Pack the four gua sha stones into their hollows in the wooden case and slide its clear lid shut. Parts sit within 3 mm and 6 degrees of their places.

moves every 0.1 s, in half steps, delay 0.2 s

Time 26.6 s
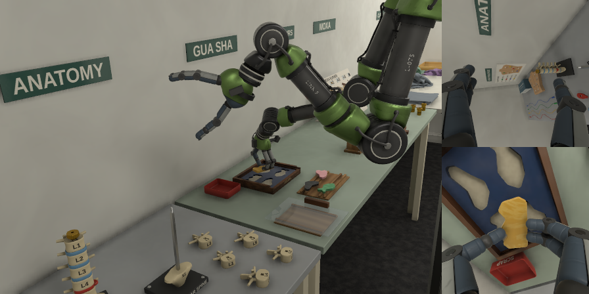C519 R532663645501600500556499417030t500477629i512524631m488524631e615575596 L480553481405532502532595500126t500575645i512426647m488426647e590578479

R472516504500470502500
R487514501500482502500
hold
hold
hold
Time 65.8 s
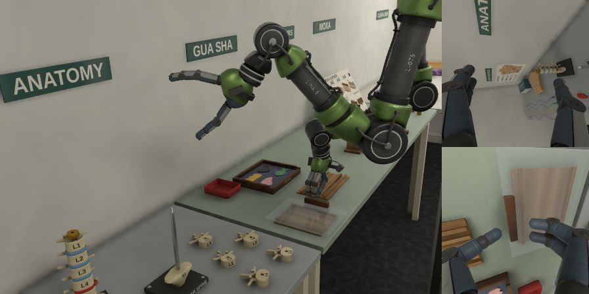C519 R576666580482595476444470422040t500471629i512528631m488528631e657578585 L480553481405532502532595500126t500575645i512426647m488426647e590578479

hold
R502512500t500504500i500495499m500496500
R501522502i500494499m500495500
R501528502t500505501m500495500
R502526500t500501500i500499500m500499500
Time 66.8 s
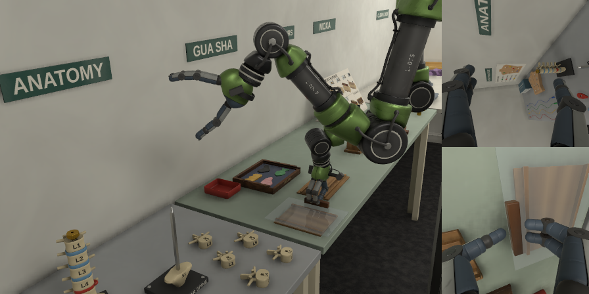C519 R576673580482595475444470423026t500478628i512522630m488521630e655579585 L480553481405532502532595500126t500575645i512426647m488426647e590578479

hold
Rm500501500
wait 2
Rt500505500i500495499m500495500
Ri500495500
Ri500495500m500495500
Rt500505500i500495500m500495500
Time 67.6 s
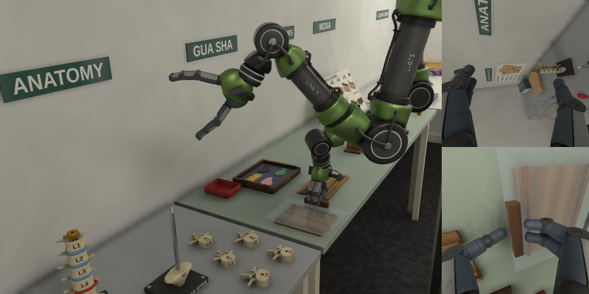C519 R576674580482595475444470423021t500480629i512518630m488519630e654579585 L480553481405532502532595500126t500575645i512426647m488426647e590578479

Ri500495500m500495500
Rt500504500i500499500m500495500
Rt500503499i500497499m500498499
Rt500510493i500492495m500493495
Rt500517488i500486492m500487492
Rt500518486i500485491m500486491
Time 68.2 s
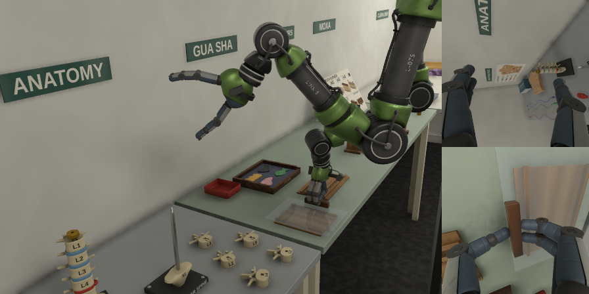C519 R576674580482595475444470423012t500485629i512514631m488515631e654579585 L480553481405532502532595500126t500575645i512426647m488426647e590578479

R500494500t500517488m500486492
R502486500500500502500t500516489
R503474503500504502500t500516490m500486493
R506462510500512500500
R510452519500524498500
R517446531501538494500
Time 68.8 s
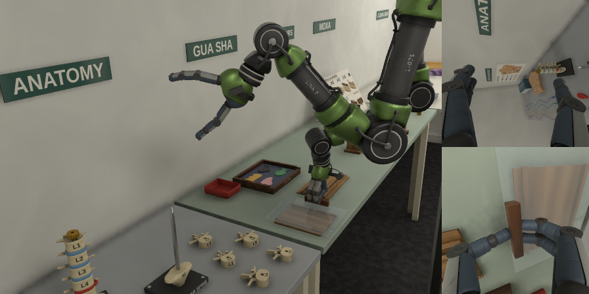C519 R576672580482595475444469423010t500486627i512514630m488514630e656579585 L480553481405532502532595500126t500575645i512426647m488426647e590578479

R520448538500550492500
R521454542500556492500
R523466544502560492500
R525474545502560492500
R523480544503560495500
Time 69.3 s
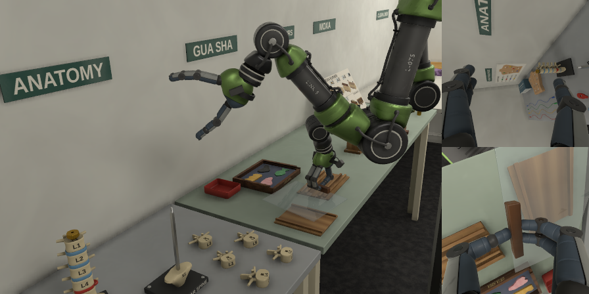C519 R579661587480596482423473443010t500486627i512514630m488514630e660578583 L480553481405532502532595500126t500575645i512426647m488426647e590578479

R523484544503560497500
R523488544503562497500
R523492544502562499500t500515491m500485492
R523496544504562499500
R523502544504560501500
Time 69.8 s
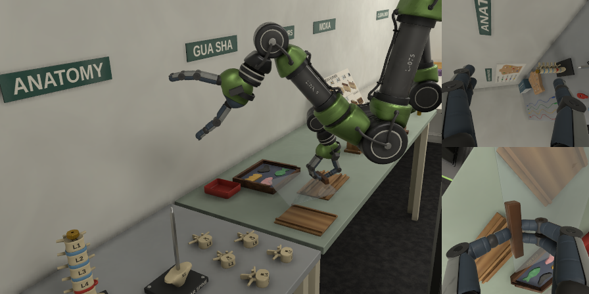C519 R585657599479598495403478489010t500486627i512514630m488514630e661578579 L480553481405532502532595500126t500575645i512426647m488426647e590578479

R523506544503560503500
R523512544503560503500
R523516544503560503500
R521522542503556505500
R517524535501546504500
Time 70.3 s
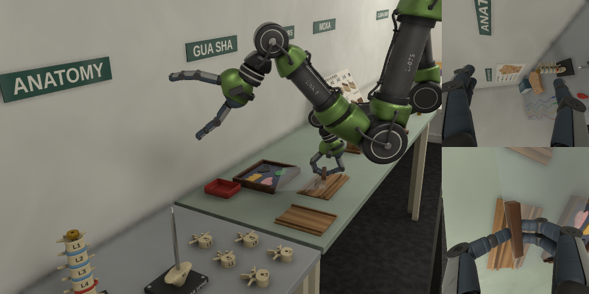C519 R589658609479597508409478534010t500486627i512514630m488514630e660577575 L480553481405532502532595500126t500575645i512426647m488426647e590578479

R513524524501530502500
R507518512500518500500
hold
Ri500485491m500485490
R502498500
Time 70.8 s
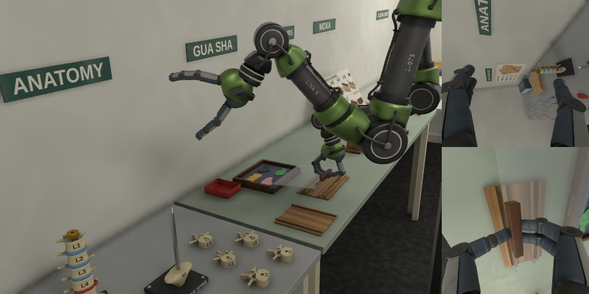C519 R592664615481597514422476558010t500486627i512514630m488514630e658578574 L480553481405532502532595500126t500575645i512426647m488426647e590578479

hold
hold
R500502498503500505500
R499506498505498505500
R500512498
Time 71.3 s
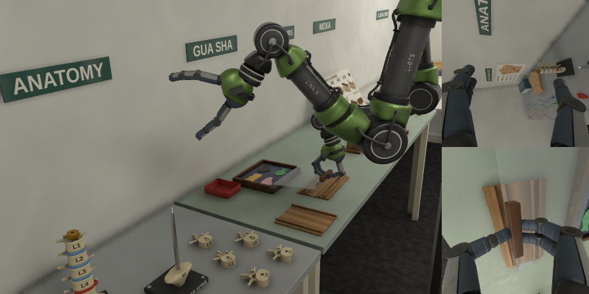C519 R592664615481597514422477559010t500486627i512514630m488514630e658578574 L480553481405532502532595500126t500575645i512426647m488426647e590578479

R500518498
R502522499
R502520500
R502516500500498502500
R500510500500496502500
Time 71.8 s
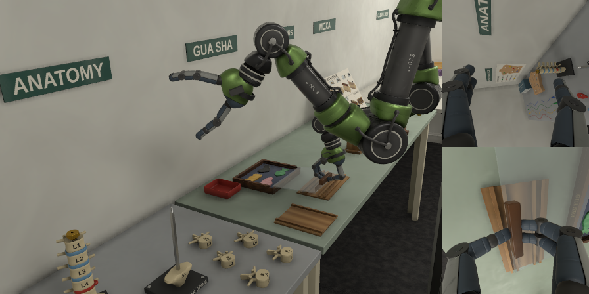C519 R592667615479597516422474557010t500486627i512514630m488514630e658578574 L480553481405532502532595500126t500575645i512426647m488426647e590578479

R500508500500494502500
R502506500500492500500
R502506500
R502506499500494500500
R502506499
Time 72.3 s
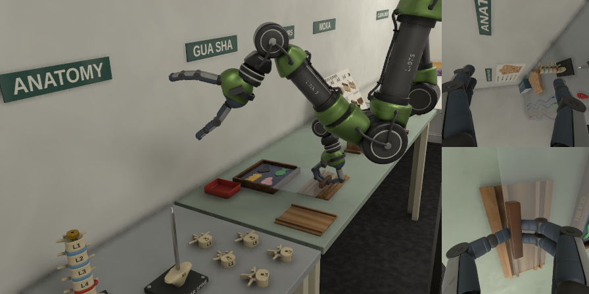C519 R591670615478596515421474555010t500486627i512514630m488513629e657578574 L480553481405532502532595500126t500575645i512426647m488426647e590578479

R500506500502500500500
R500506500502504500500
R500504502500506500500
R497502503
R492500506500504500500
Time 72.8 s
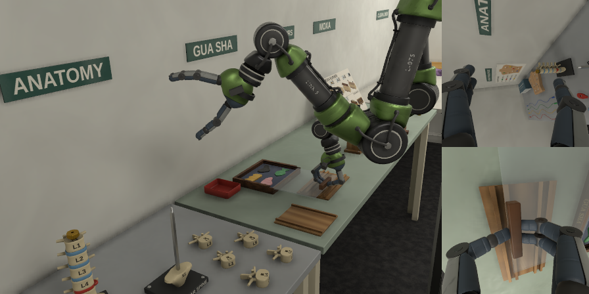C519 R591672615478596515420474554010t500486628i512513629m488513629e656578575 L480553481405532502532595500126t500575645i512426647m488426647e590578479

R488500509
R483498512
R478498515
R477498517
R478498515
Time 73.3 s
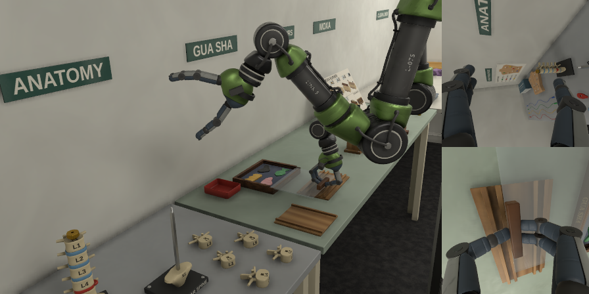C519 R589672617479597515421474556010t500486628i512513629m488513629e654579576 L480553481405532502532595500126t500575645i512426647m488426647e590578479

R483498512
R490498508
hold
hold
hold
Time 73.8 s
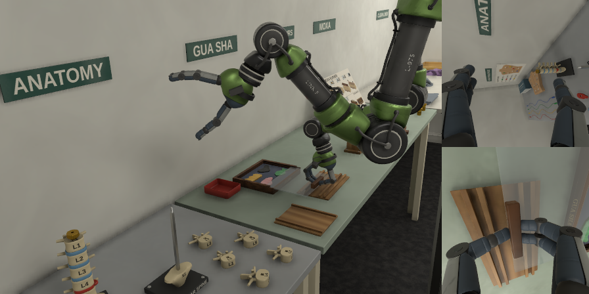C519 R584672620479597515421474556010t500486628i512513629m488513629e649579579 L480553481405532502532595500126t500575645i512426647m488426647e590578479

R495498503
R488498509
R473498520
R463498528
R450496538
R443496542
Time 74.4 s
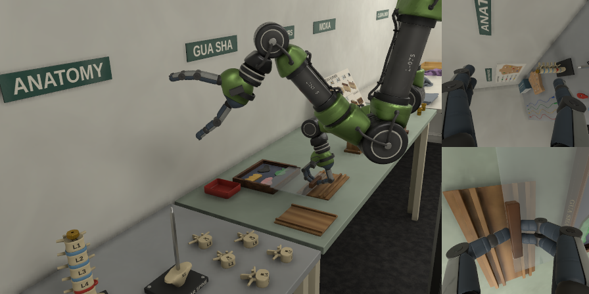C519 R581672623479597515422474556010t500486628i512513629m488513629e645580582 L480553481405532502532595500126t500575645i512426647m488426647e590578479

R438496545
R436498545
R439498543
R443498542
R453498534
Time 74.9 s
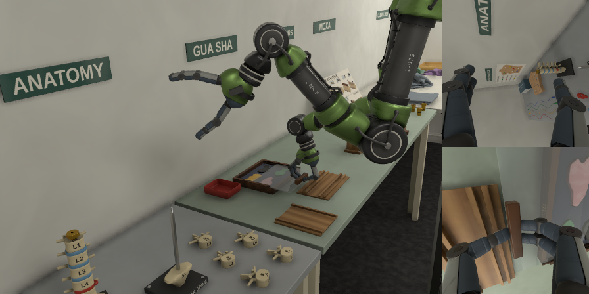C519 R568672632479597515421474556010t500486628i512513629m488513629e631579591 L480553481405532502532595500126t500575645i512426647m488426647e590578479

R465498529
R477498519
R485498513
R488498507
R490498506
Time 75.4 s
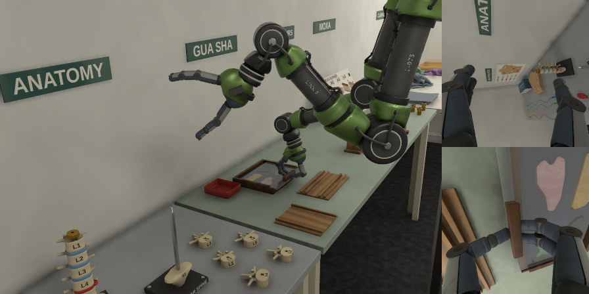C519 R559672639479597515421474556010t500486628i512513629m488513629e621576598 L480553481405532502532595500126t500575645i512426647m488426647e590578479

R492498506
R495498505
R497498503
hold
Rt500516491m500486493
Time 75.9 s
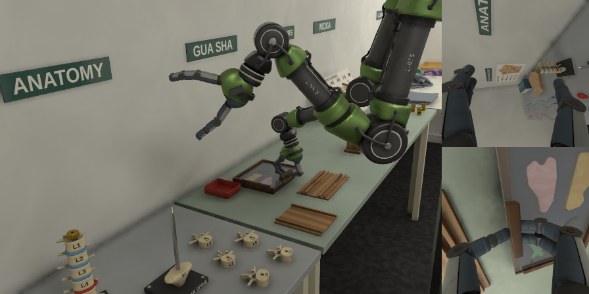C519 R557672640479597515421474556010t500486628i512513629m488513629e619576599 L480553481405532502532595500126t500575645i512426647m488426647e590578479

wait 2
R500498502t500508495i500492496m500493496
R500496502t500500499i500499500m500499500
Rt500499500i500501500m500501500
R500494500t500498500i500503500m500503500
R502492500t500498499i500504499m500504499
R502486499t500493500i500509500m500509500
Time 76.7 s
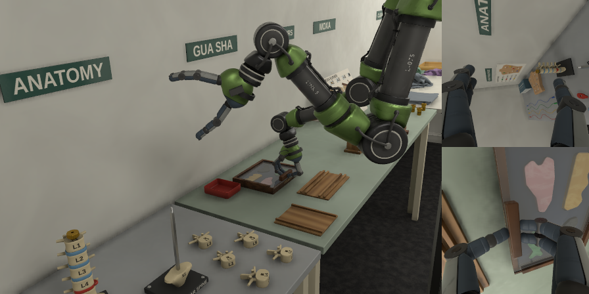C519 R556672641479597515421474556014t500483628i512514630m488514630e619576599 L480553481405532502532595500126t500575645i512426647m488426647e590578479

R505474497t500491500i500509501m500509501
R510458494t500492501
R515440489501500502500t500497501m500504501
R524426483503500505500
R539416472504500507500i500501500
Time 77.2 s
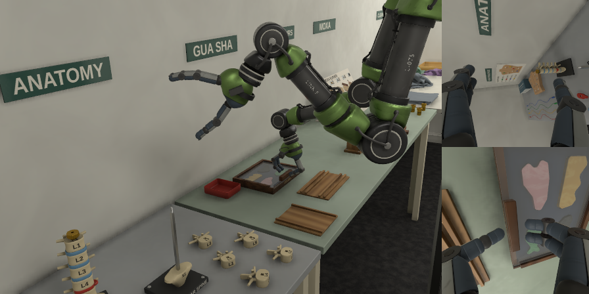C519 R557666640478596515422474556033t500473629i512524630m488524630e624577596 L480553481405532502532595500126t500575645i512426647m488426647e590578479

R551414465504500507500
R556426462504500507500
R552444463504500507500
R542462471504500507500
R530476478
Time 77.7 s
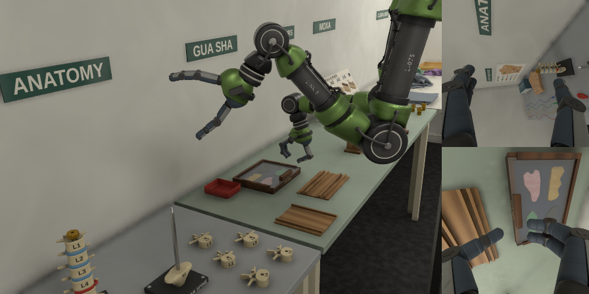C519 R566649634474595518423468555034t500474629i512525630m488525630e640580585 L480553481405532502532595500126t500575645i512426647m488426647e590578479

R517488490501500502500
hold
hold
hold
hold
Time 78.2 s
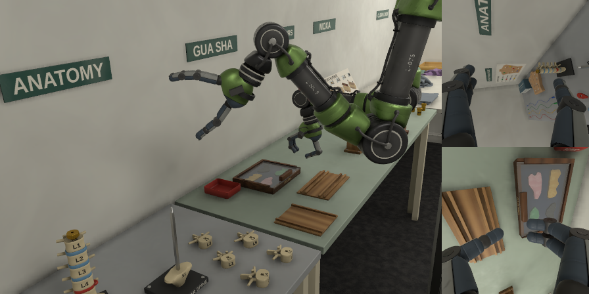C519 R570645630471594520424465555034t500474629i512525630m488525630e645580582 L480553481405532502532595500126t500575645i512426647m488426647e590578479

hold
hold
hold
hold
hold
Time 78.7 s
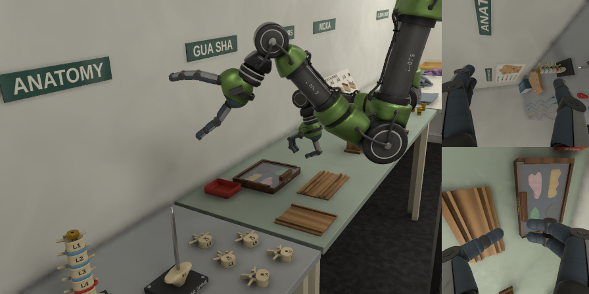C519 R571645630471594520424465555034t500474629i512525630m488525630e645580582 L480553481405532502532595500126t500575645i512426647m488426647e590578479

hold
hold
hold
hold
hold
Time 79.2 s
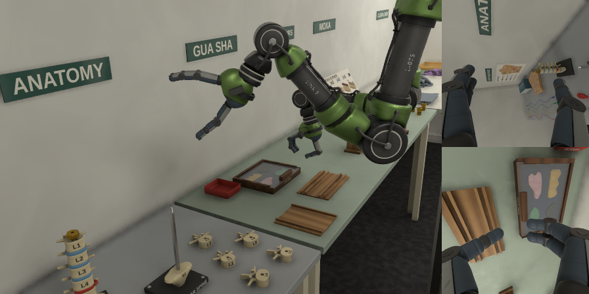C519 R570645630471594520424465555034t500474629i512525630m488525630e645580582 L480553481405532502532595500126t500575645i512426647m488426647e590578479

done
